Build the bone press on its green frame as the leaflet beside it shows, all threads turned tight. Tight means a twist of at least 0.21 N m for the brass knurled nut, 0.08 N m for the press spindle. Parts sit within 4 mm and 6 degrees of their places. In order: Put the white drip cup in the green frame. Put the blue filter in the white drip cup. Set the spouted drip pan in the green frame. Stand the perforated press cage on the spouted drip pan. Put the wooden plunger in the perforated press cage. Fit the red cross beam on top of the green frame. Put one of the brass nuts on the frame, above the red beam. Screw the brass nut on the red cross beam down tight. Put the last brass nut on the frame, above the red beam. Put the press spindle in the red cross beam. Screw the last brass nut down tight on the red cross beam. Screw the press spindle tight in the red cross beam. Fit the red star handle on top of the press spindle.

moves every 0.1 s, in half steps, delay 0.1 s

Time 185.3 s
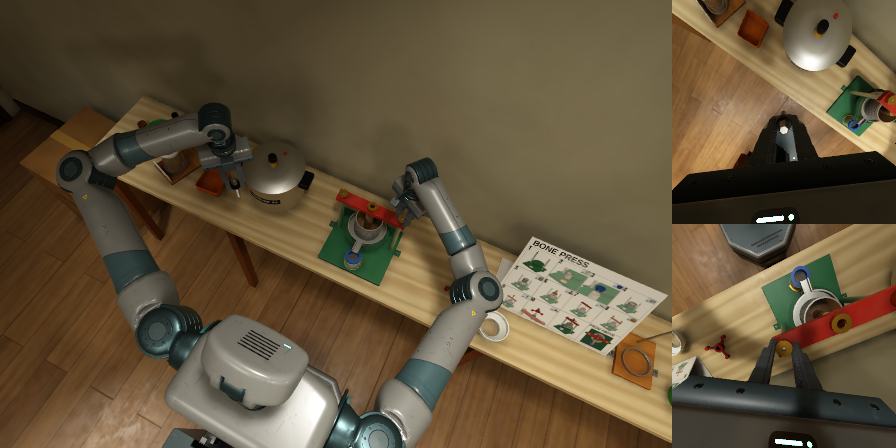C563 R568790406500600500466500594029e597737327 L440752410500600500595500532027e362708385

R500498496500646500500
R500498496500646500500
R500498496500648500500
R500498496500622500500
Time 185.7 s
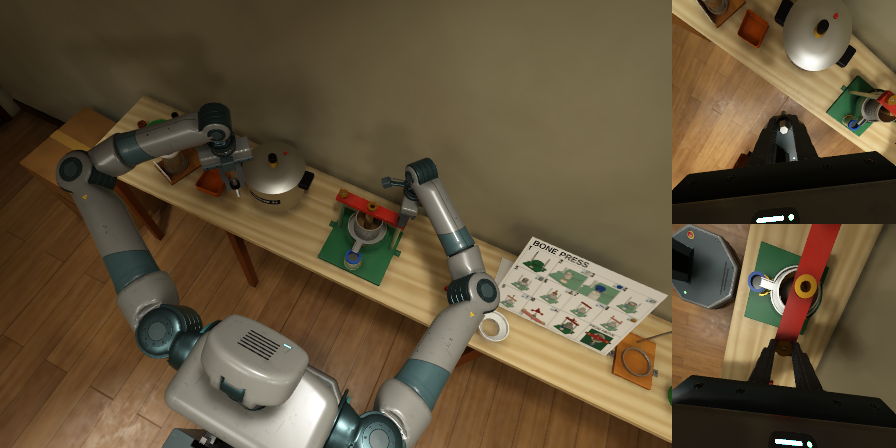C563 R568790406500600500546500589029e597740327 L440752410500600500595500532027e362708385

R502498496500578500500e495504502
hold
hold
hold
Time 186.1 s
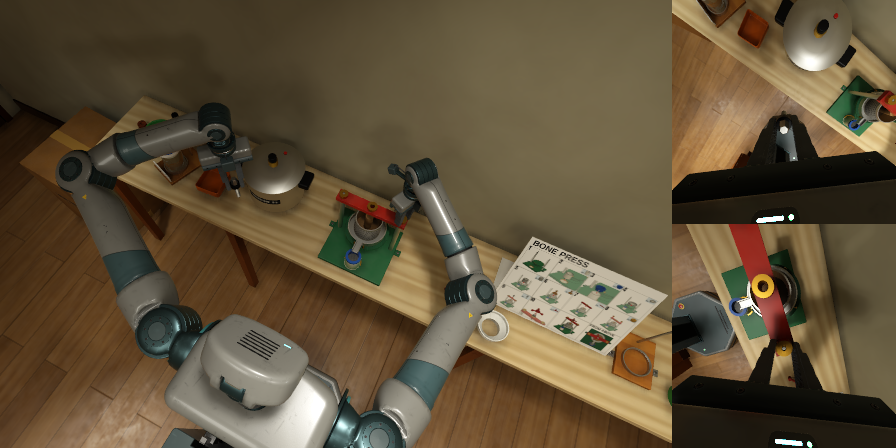C563 R568790406500600500580500561029e596741327 L440752410500600500595500532027e362708385

hold
R502498496500500500510
hold
hold
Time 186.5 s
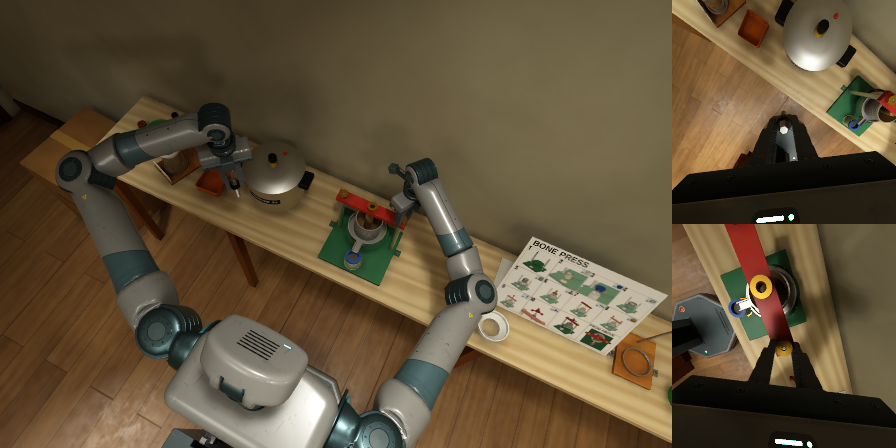C563 R568790406500600500580500560039e596741327 L440752410500600500595500532027e362708385

R499498497
R499498497502492501500
R499498497502454501500
R500498496500410500500
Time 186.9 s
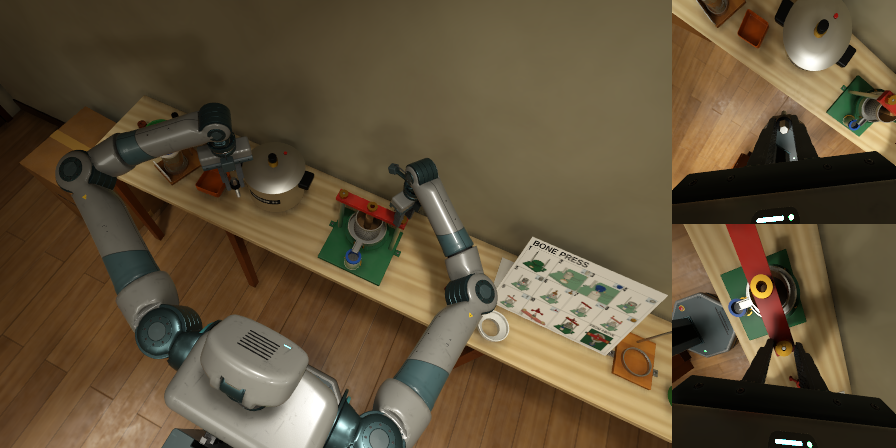C563 R568790406500600500576500565039e597741327 L440752410500600500595500532027e362708385

R502498496500376500500
R502498496500360500500
R502498496500356500500e501482503
R500498496500354500500
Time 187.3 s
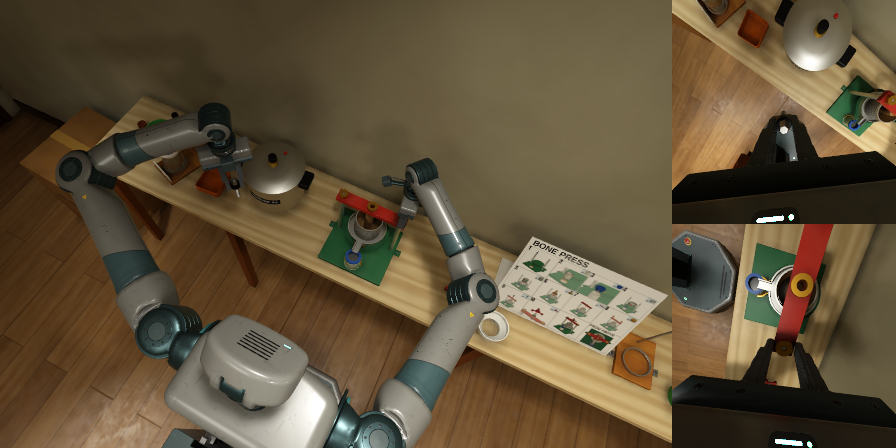C563 R568790406500600500512500599039e597739327 L440752410500600500595500532027e362708385

R499498497500354500500
R500498496500354500500
R502498496500354500500e500480504
R502498496500352500500
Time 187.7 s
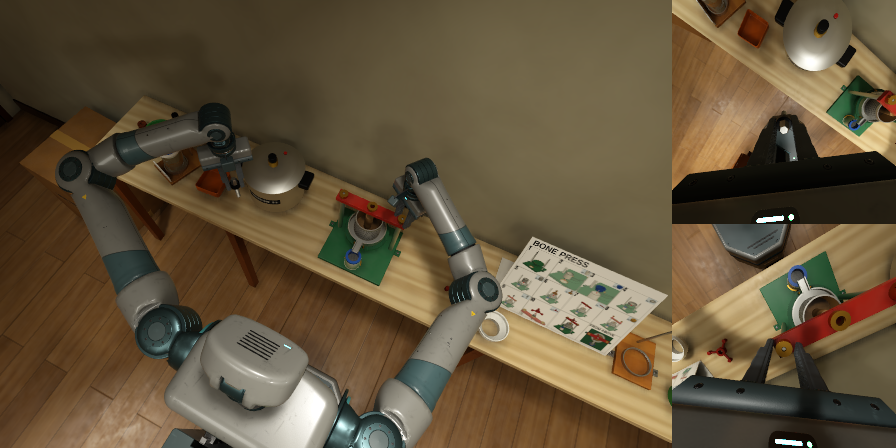C563 R568790405500600500435500576039e598736327 L440752410500600500595500532027e362708385

R502498496500352500500
R501496498500354500500
R499496497500354500500
R499498497500354500500
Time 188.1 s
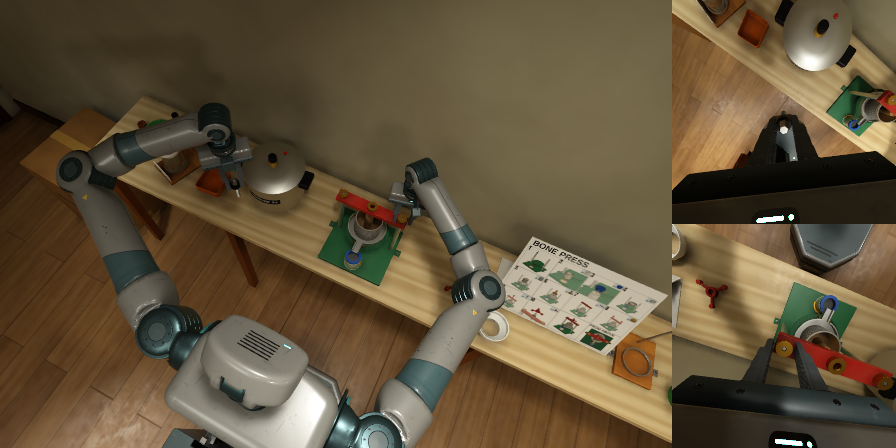C563 R568790406500600500400500503039e598734327 L440752410500600500595500532027e362708385

R500498496500352500500e499484502
R502498496500352500500
R502498496500354500500
R502498496500354500500
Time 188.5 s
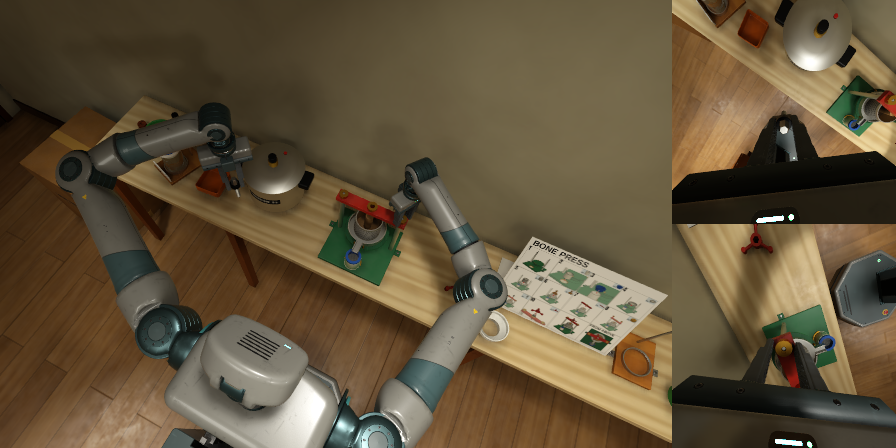C563 R568790405500600499431500428039e599732326 L440752410500600500595500532027e362708385

R501498498500354500500
R501498498500354500500
R501498498500354500500e497492501
R500498496502352501500
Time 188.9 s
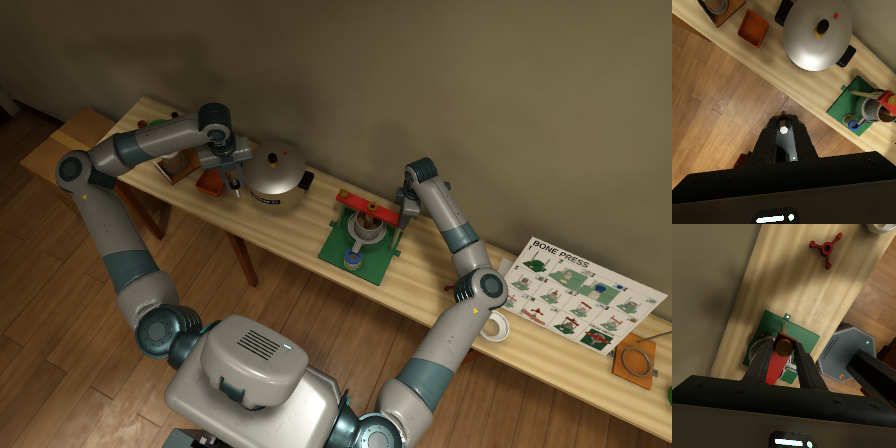C563 R568790406501600500507500400039e599731327 L440752410500600500595500532027e362708385

R500498496502352501500
R500498496500352500500
R501498498500354500500e496492505
R501498498500354500500
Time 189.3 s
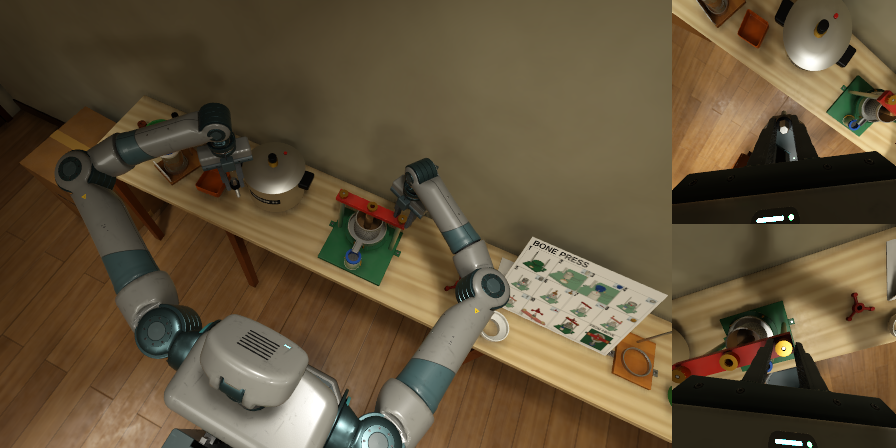C563 R568790406500600500579500438039e599730326 L440752410500600500595500532027e362707385

R501498498500354500500
R502498496500360500500
R502496496500400500500
R500498496502444501500
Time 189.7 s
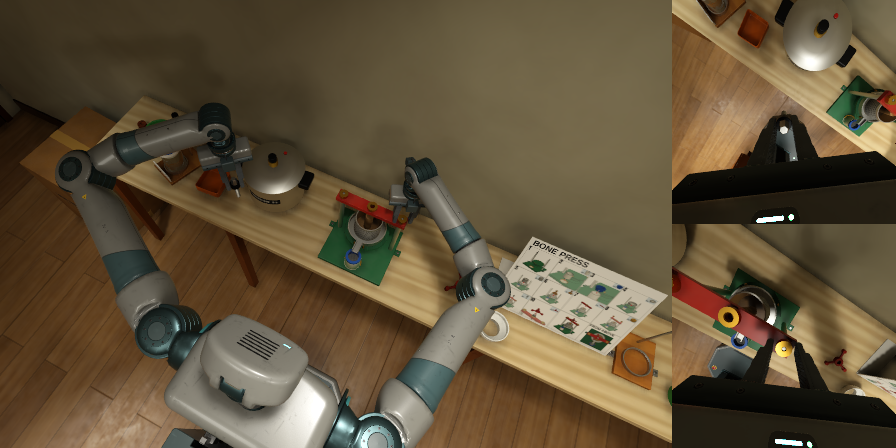C563 R568790406500600500599500510039e599729326 L440752410500600500595500532027e362708385

hold
R500498496500494500483
R502498496
hold
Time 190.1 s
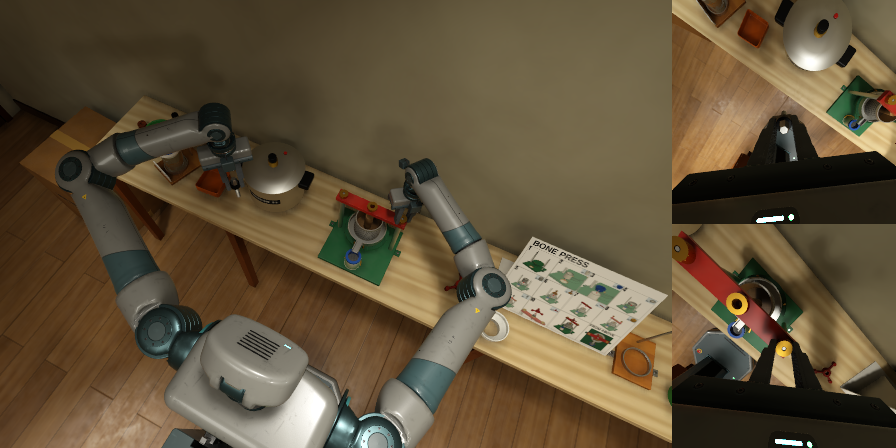C563 R568790406500600500598500520028e599729326 L440752410500600500595500532027e362708385

hold
R502498496500508500500e496494505
R502498496500546500500e496494505
R502498496500590500500
R502498496500624500500
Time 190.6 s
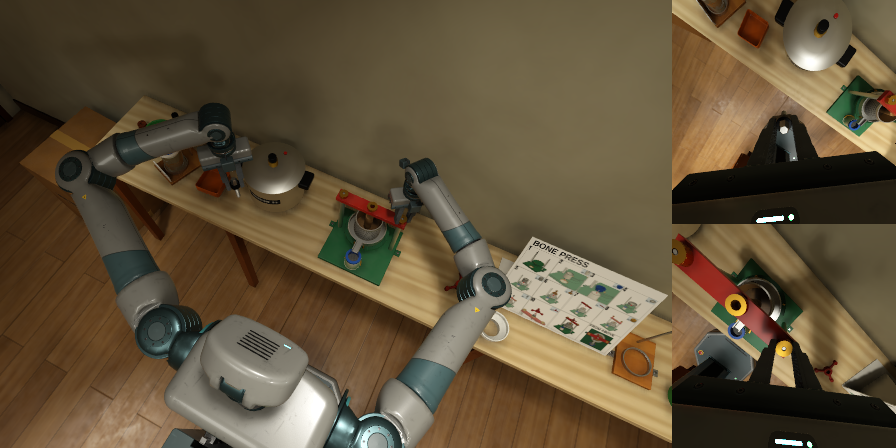C563 R568790406500600500600500507028e599728326 L440752410500600500595500532027e362708385

R502498496500640500500
R502498496500646500500
R502498496500646500500e493508505
R502498496500646500500
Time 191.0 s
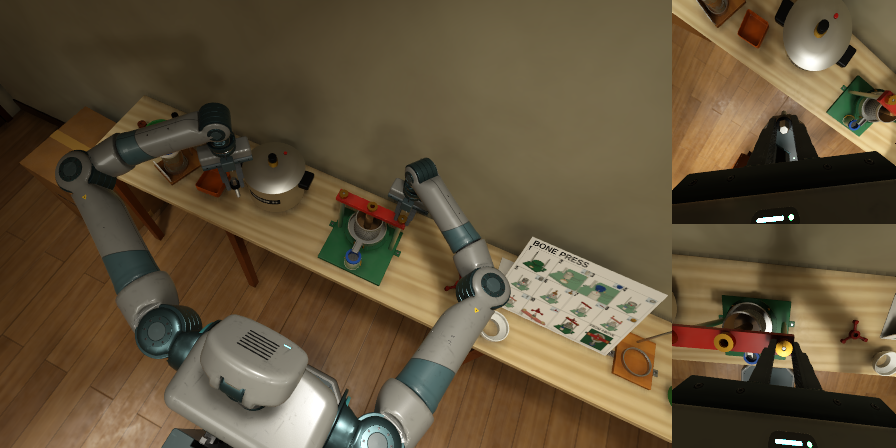C563 R568790406500600500576500435028e599730326 L440752410500600500595500532027e362708385

R502498496500646500500
R502498496500648500500e492508507
R502498496500648500500
R502498496500648500500
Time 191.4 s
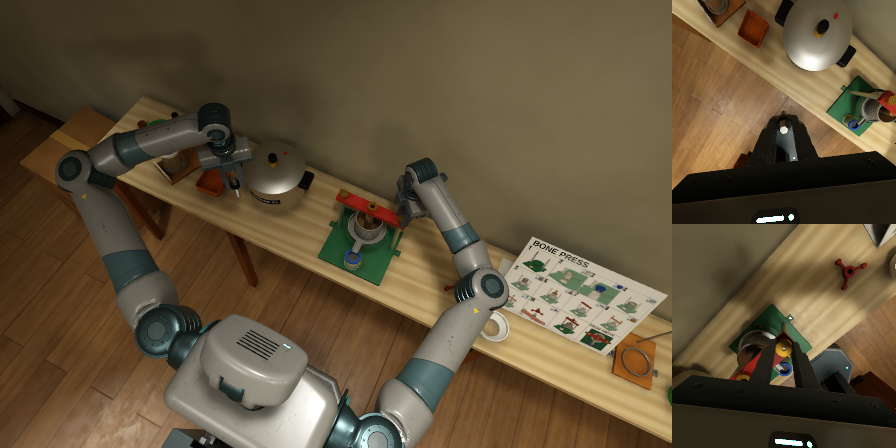C563 R568790406500600500503500400028e599731326 L440752410500600500595500532027e362707385

R502498496500646500500e492508507
R502498496500646500500
R502498496498646499500
R502498496498648499500e490508506
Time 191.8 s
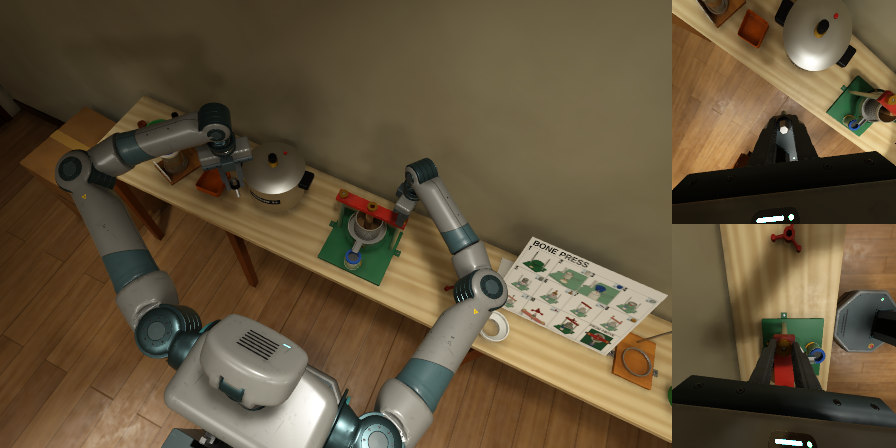C563 R568790406500600500428500431028e599733326 L440752410500600500595500532027e362707385

R502498496500648500500
R502498496500648500500
R502498496500646500500e494510504
R500498496500646500500
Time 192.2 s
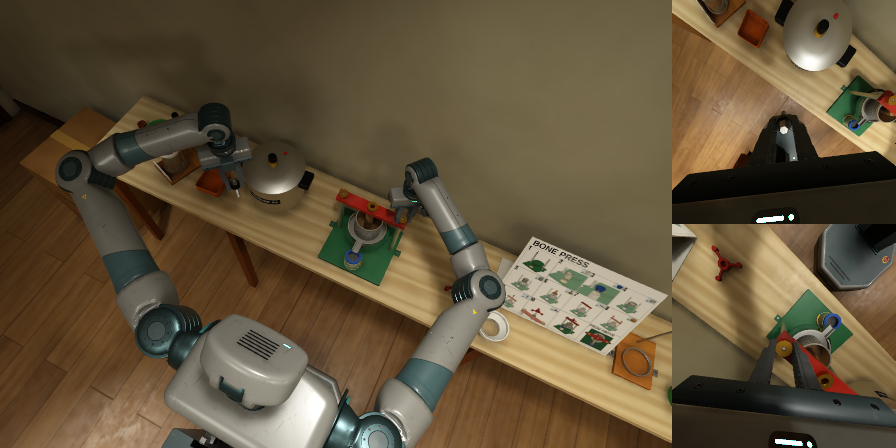C563 R568790406500600500400500507028e598734327 L440752410500600500595500532027e362708385

R500498496500646500500
R500498496500648500500
R500498496500648500500e494510504
R500498496500648500500
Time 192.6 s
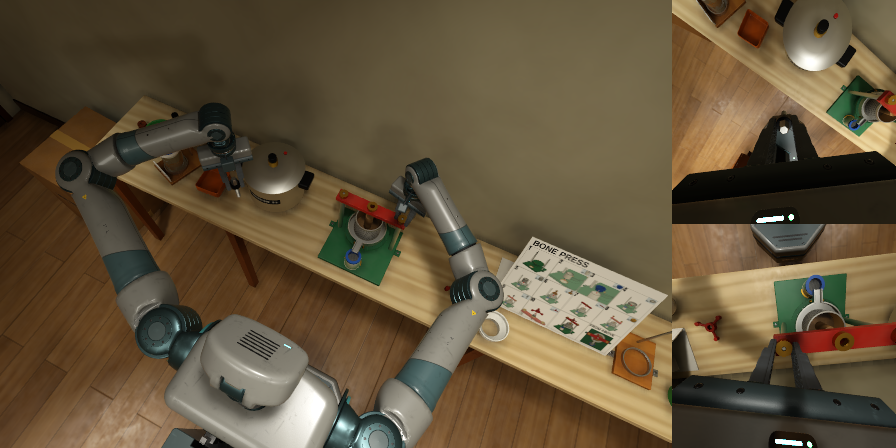C563 R568791406500600500438500579028e598737327 L440752410500600500595500532027e362708385

R500498496500646500500
R500498496500646500500
R500498496500646500500
R500498496500648500500e489518504
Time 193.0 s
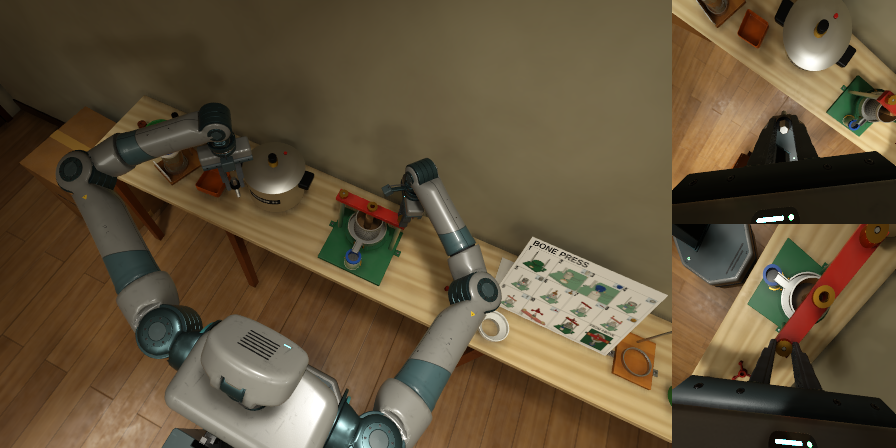C563 R568791406500600500517500599028e597739327 L440752410500600500595500532027e362708385

R502498496500640500500
R502498496500600500500
R502498496502556501500
hold
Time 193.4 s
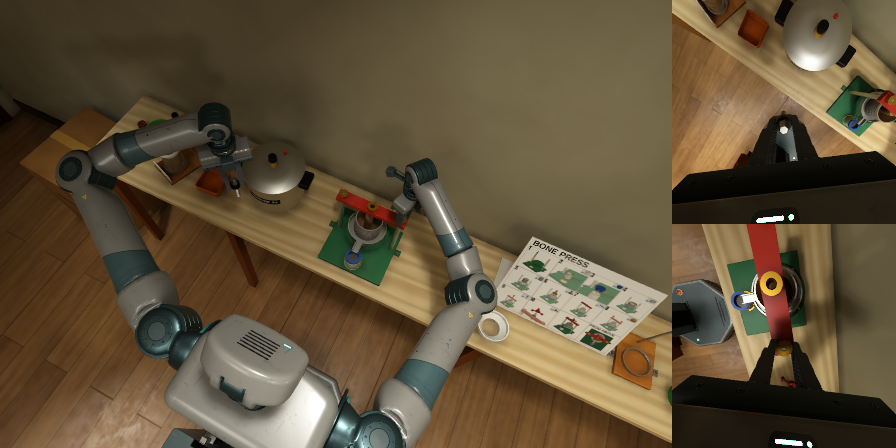C563 R568791406500600500577500564028e596741327 L440752410500600500595500532027e362708385

hold
R502498496500502500500
hold
R500498496500500500511
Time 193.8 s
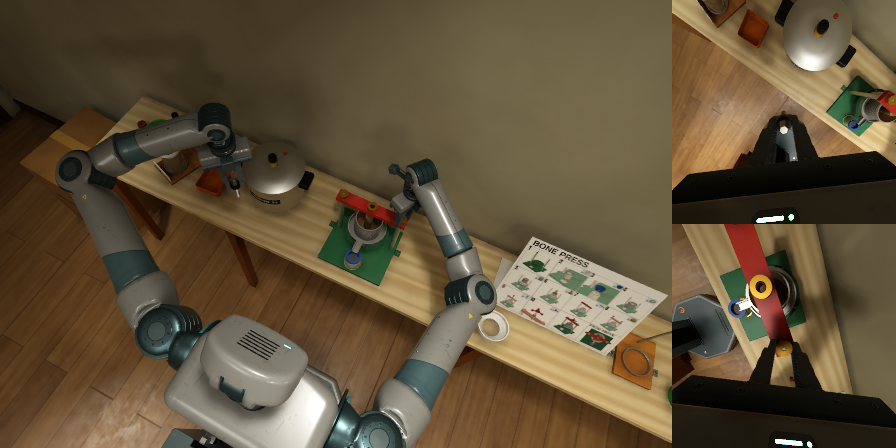C563 R568791406500600500580500560028e596742327 L440752410500600500595500532027e362708385

hold
hold
hold
R501498498500478500500
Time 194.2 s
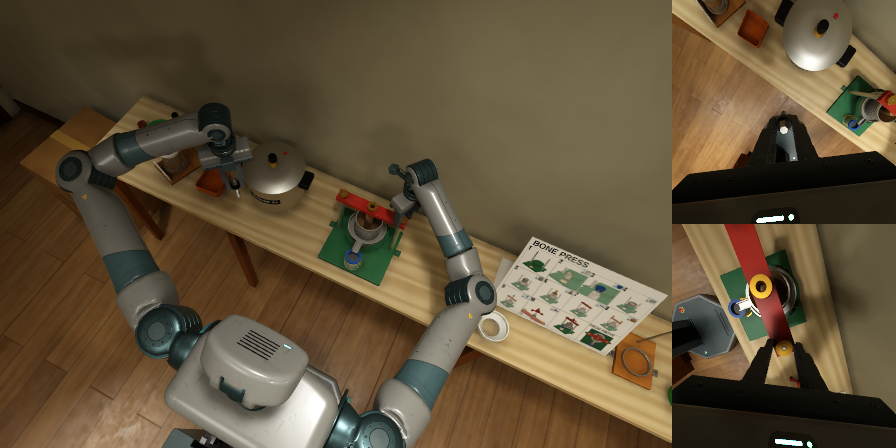C563 R568791405500600500580500560039e596742327 L440752410500600500595500532027e362708385

R501498498500440500500e497488505
R501498498500406500500
R502498496500384500500
R500496496500378500500
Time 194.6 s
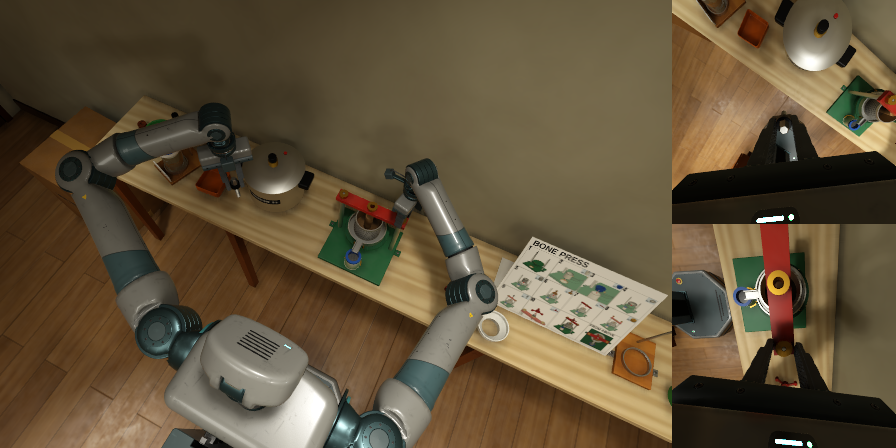C563 R568791406500600500548500588039e597740327 L440752410500600500595500532027e362708385

R500498496500374500500e501482503
R502498496500374500500
R502498496500374500500
R502498496500374500500
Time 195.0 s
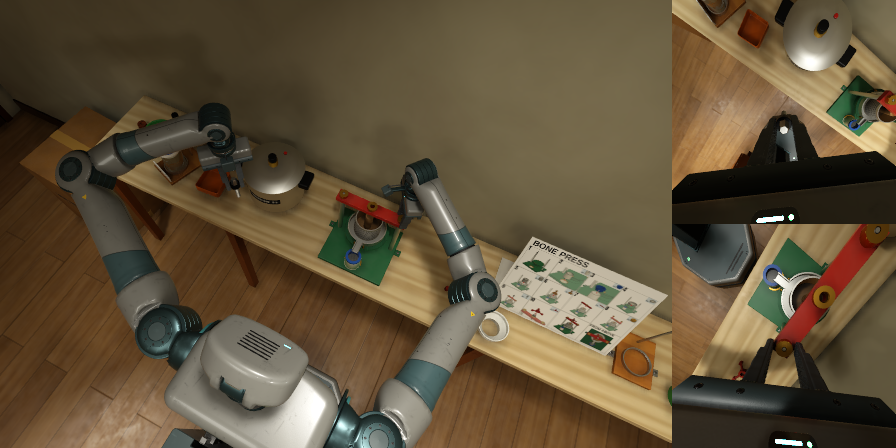C563 R568791405500600500479500598039e598737327 L440752410500600500595500532027e362708385

R501498498500374500500
R501498498500374500500e498484504
R499498497500374500500
R500496496500374500500
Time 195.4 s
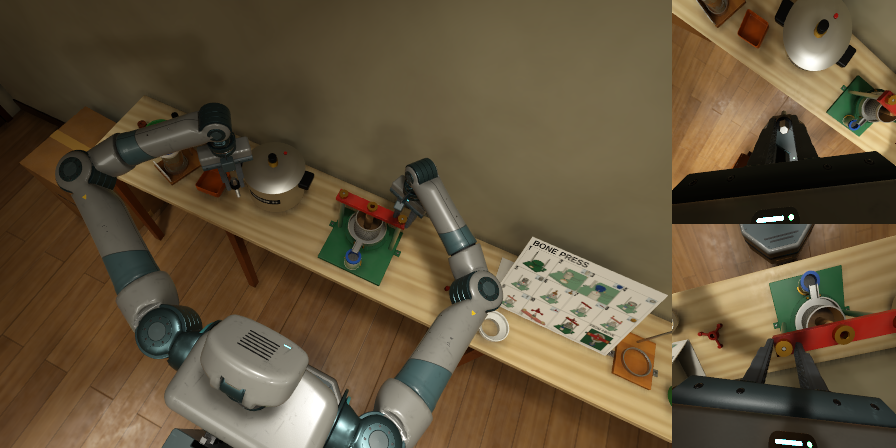C563 R568791406500600500420500560039e598735327 L440752410500600500595500532027e362708385

R500498496500374500500
R502496496500396500500
R502498496500434500500
hold
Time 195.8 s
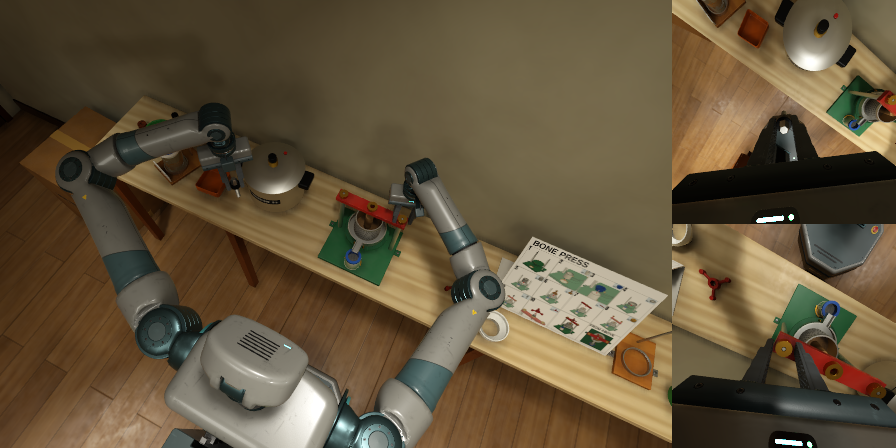C563 R568790406500600500400500503039e598734327 L440752410500600500595500532027e362708385

hold
R500498496500496500483
hold
R502498496
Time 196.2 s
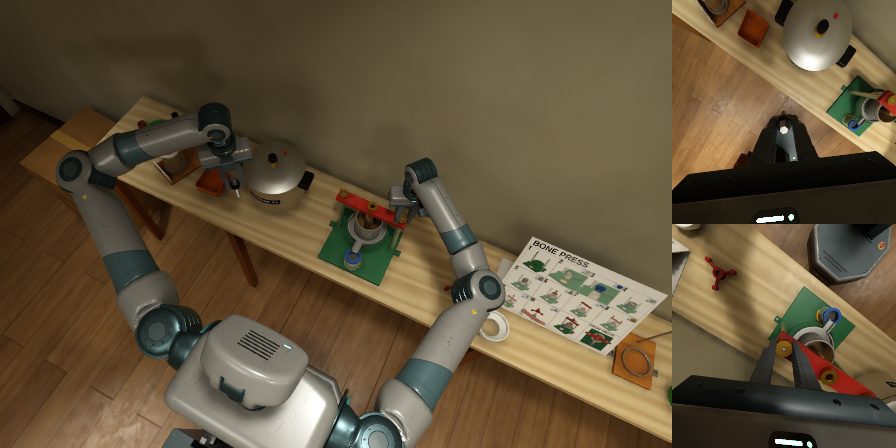C563 R568791406500600499400500498027e598734327 L440752410500600500595500532027e362708385

hold
R502498496500522500500
R502498496500558500500e496498503
R501498498500592500500
R501498498500612500500
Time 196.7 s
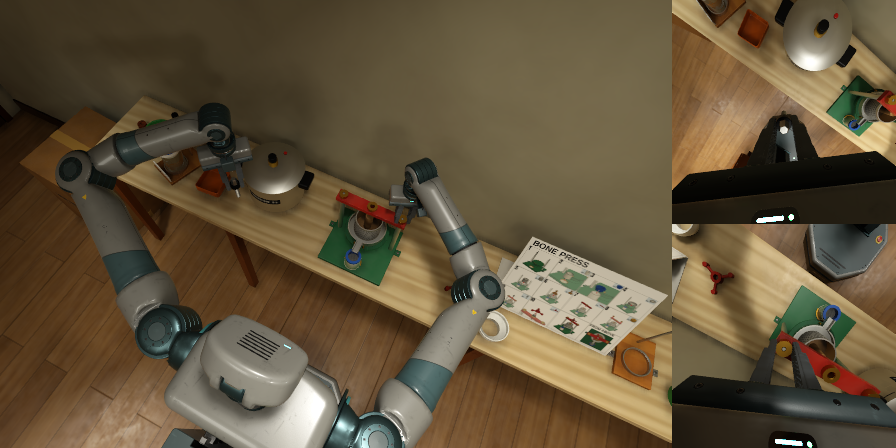C563 R568791406500600499401500516027e598734327 L440752410500600500595500532027e362708385

R501498498500618500500
R502498496502620501500
R502498496502620501500
R502498496500622500500e495510502
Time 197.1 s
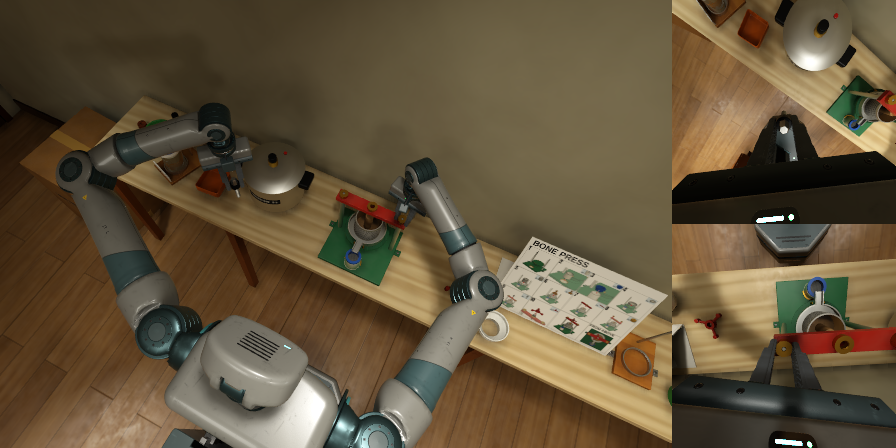C563 R568791406500600499432500573027e598736327 L440752410500600500595500532027e362708385

R502498496500622500500
R502498496500622500500
R502498496500600500500
R502498496500564500500
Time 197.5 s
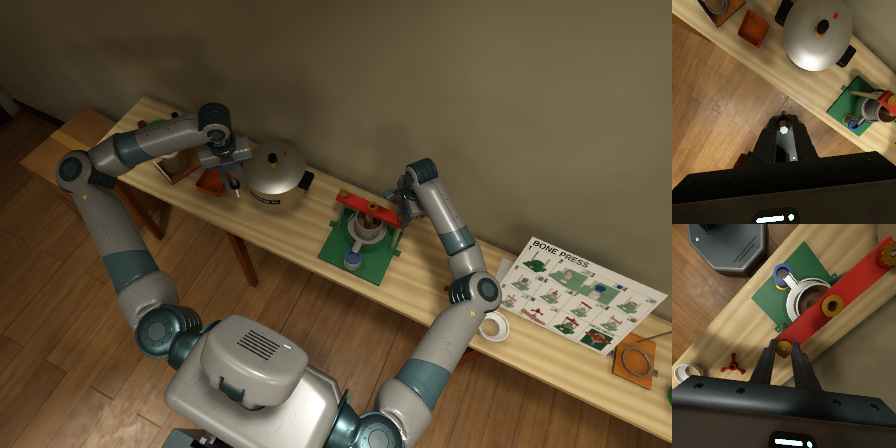C563 R568791406500600500494500600027e597738327 L440752410500600500595500532027e362708385

hold
hold
hold
hold
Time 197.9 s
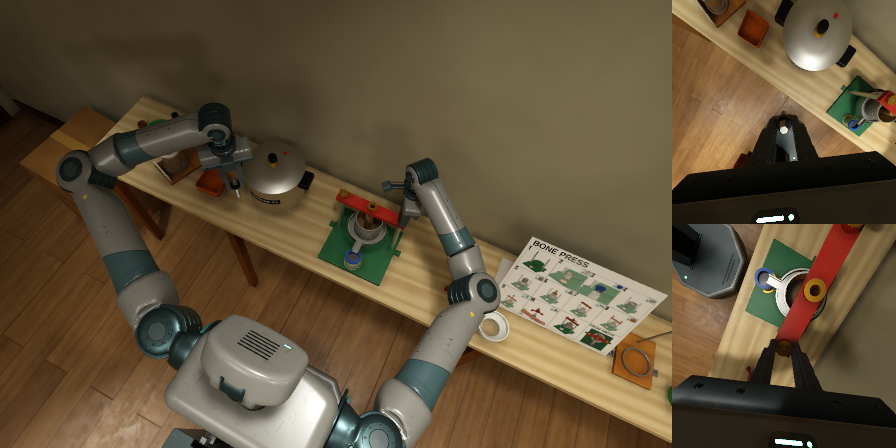C563 R568791406500600500513500599028e597739327 L440752410500600500595500532027e362708385

R500498496500504500522
hold
hold
hold
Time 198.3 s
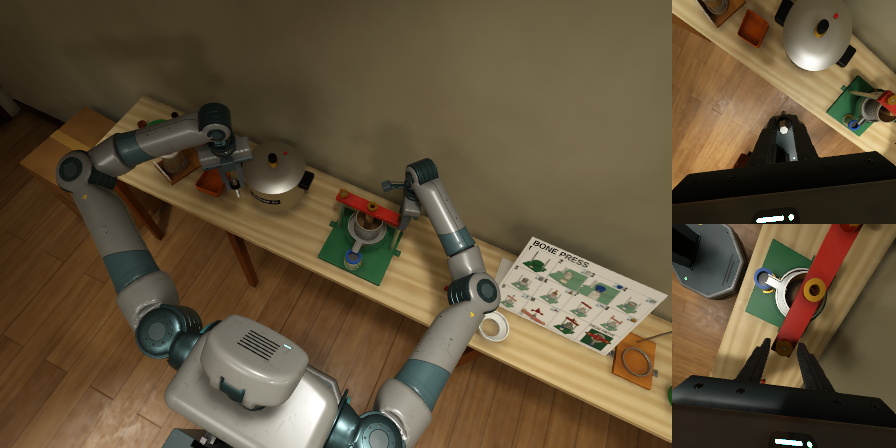C563 R568791405500600500514500599050e597739327 L440752410500600500595500532027e362708385

hold
hold
R502466496500498500500 L537500498500494500500
R504434495501494498500e503450504 L575504501500488500500
R514420489504476495500e516432494 L618510504500482500500
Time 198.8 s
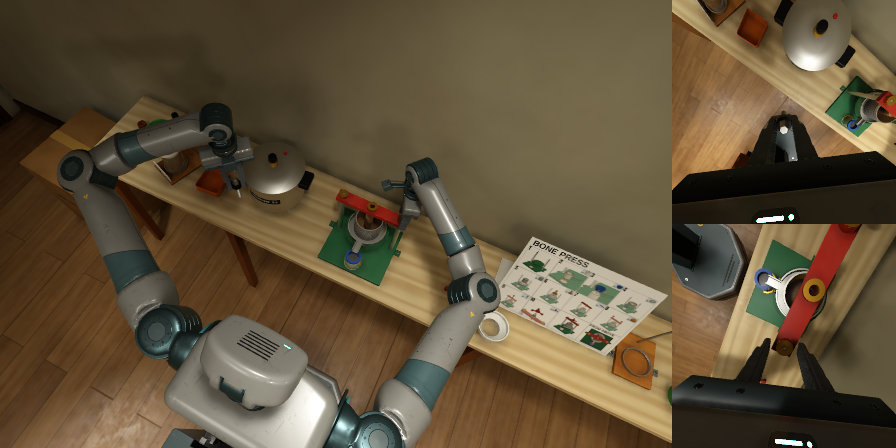C563 R568787405500600500513500599050e597736327 L444752410500600500594500534027e366707388

R528432478506456492500e528438483 L644514506502478501500
R540456468508436488500e540460468 L657516507502474501500
R547474463510422485500e547480458 L662516506503474499500
R551484460509414482500e551488451 L661514507501474498500
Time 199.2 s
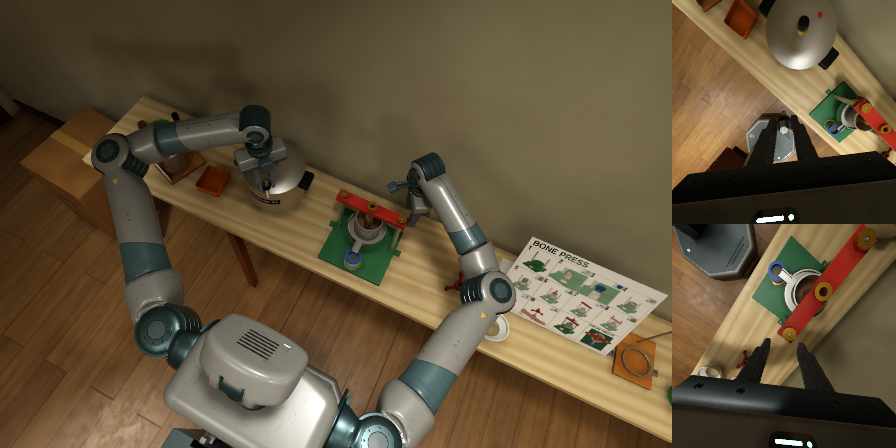C563 R574778402505600505483496598050e604728322 L468755412499600500588501547027e387704398

R551488458508410479500e554488444 L662514506501474498500
R551490458506408478500 L661514507501472498500
R551490458505408476500 L661514507503472499500e659498520
R553490459504410473500 L661514507503474499500e659494511
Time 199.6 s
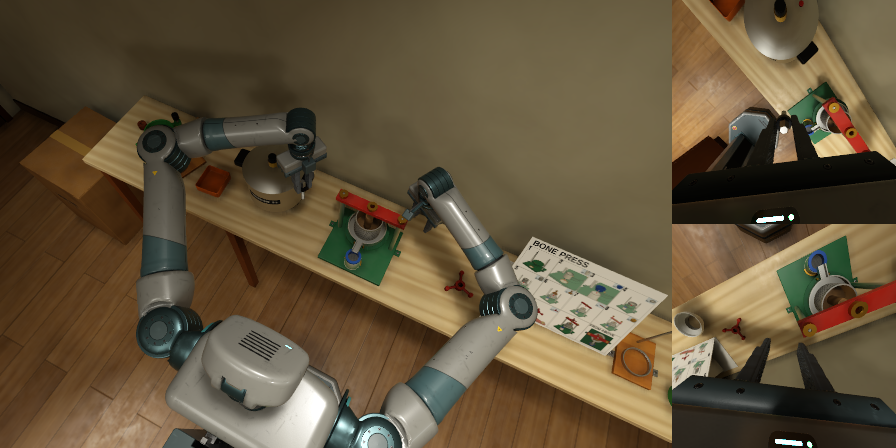C563 R582777396513598514435497576050e613726312 L495758414499600499580501560027e412703403

R551488458502410472500 L661514507503474499500e662496501
R551490458500410469500 L661516507501474498500e664502491
R551490458499410466500 L660516509501472498500
R551490460497412465500 L658516510502474496500
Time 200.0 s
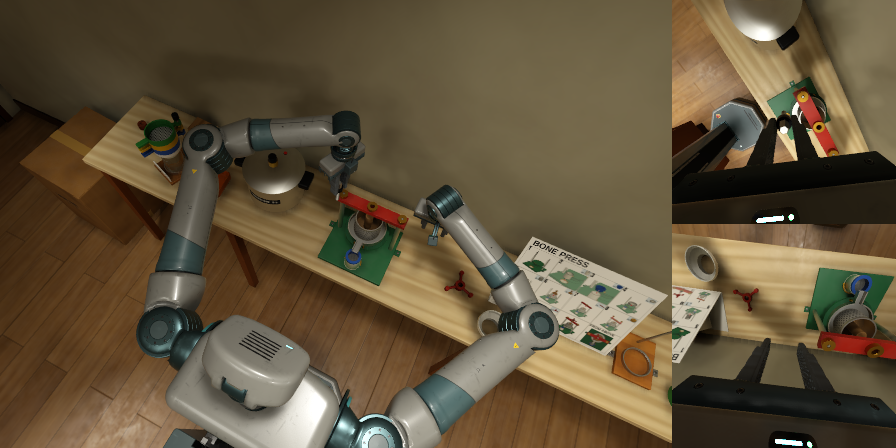C563 R591775389520595524407511535050e621723301 L521761415499600499570502571027e438703402

R551490458496414462500 L649522510504476497500
R551488460495414460500 L613536506503480499500
R549488459492416456500 L572546502
R549488459491416455500 L532540502
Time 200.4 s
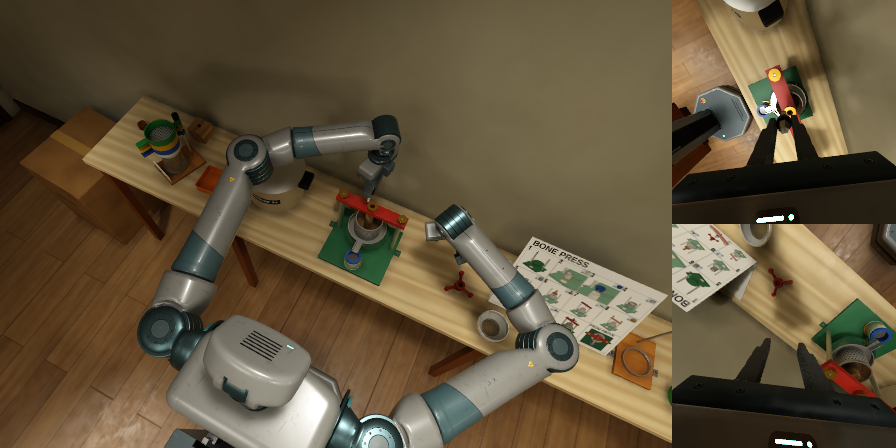C563 R600774383526591533406532487050e627722289 L543766417499600500561501579027e460706397

R546488460489418454500 L510522503
R546488460488418452500 L499506502501498498500
R549486459487420449500
R551486460486422446500
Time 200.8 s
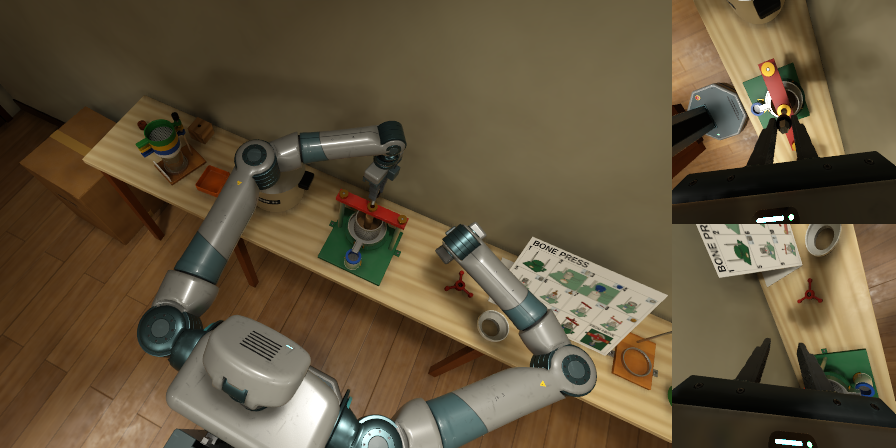C563 R608772376533585541434552446050e632720277 L544769417500600500560500580027e461708397

R551488460484424446500
R549488459482426445500
R549488459482426442500
R549486459481428439500
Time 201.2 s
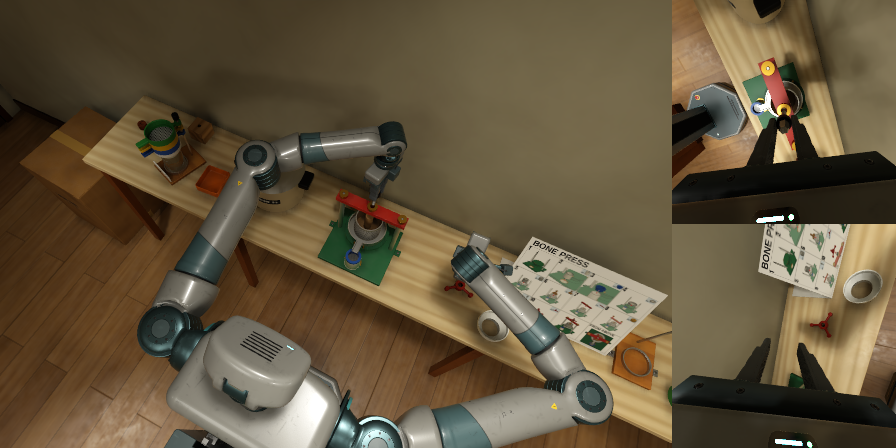C563 R617771370539578549481559422050e635719264 L544769417499600500560500580027e461708397

R549486459479430438500
R549486459477432438500
R549486459476434435500
R549486459474436434500
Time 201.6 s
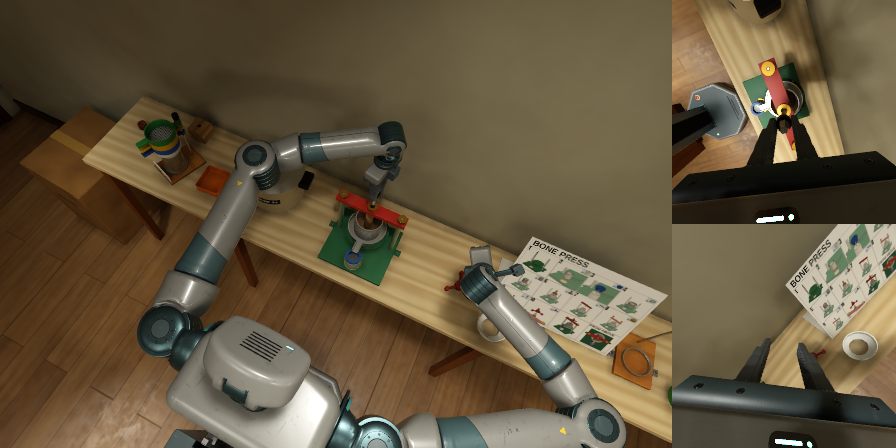C563 R626769363544570557533546418050e637718251 L544769417499600500560500580027e461708397

R547486458475440432500
R543486463475444437500
R536488467477450442500
R531490473483460454500
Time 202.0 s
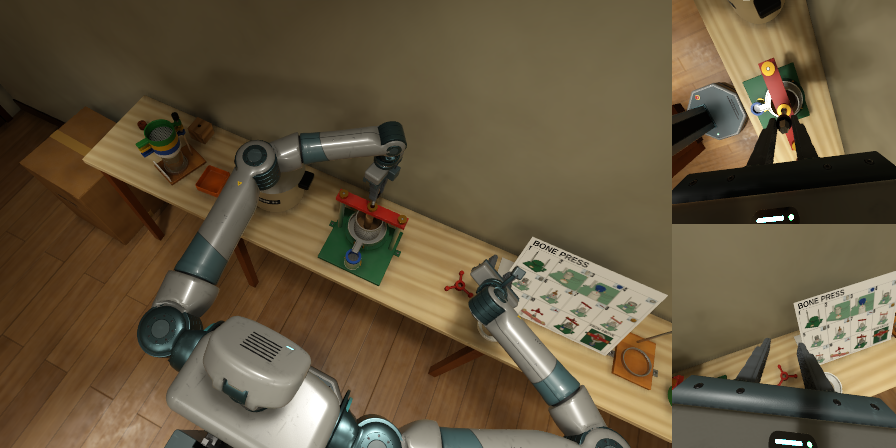C563 R633767357548561563570516431050e637719238 L544769417499600500560500580027e461708397

R524492478487470463500
hold
R504496493496492489500
hold
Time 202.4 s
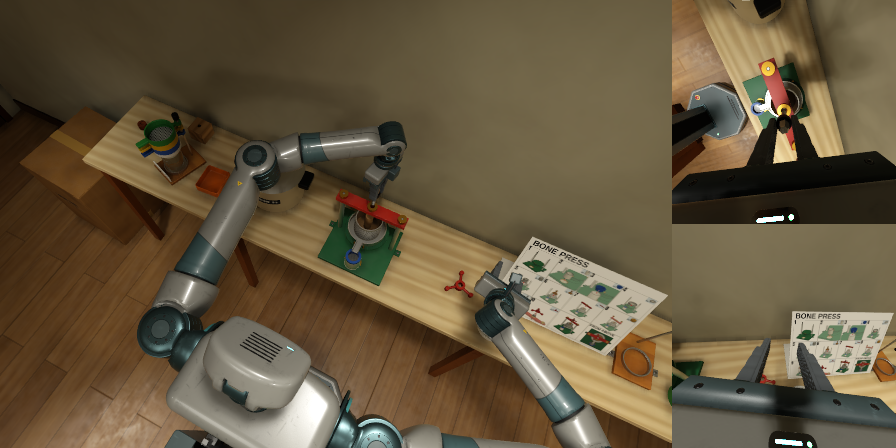C563 R637766355549557566580500440050e636720232 L544769417499600500560500580027e461708397

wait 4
R496496500
R493496501e501490507 L494498499
Re500492509 Le501498498
hold
